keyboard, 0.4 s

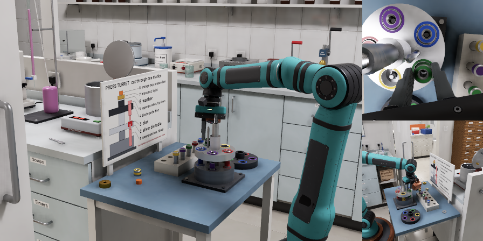R 109 489 1600, -6 97 -24, -97 0 24, 29. Camera 1442, 0 26 97, 100 -1 0

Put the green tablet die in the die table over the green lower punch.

> d1 f8 w1 x29
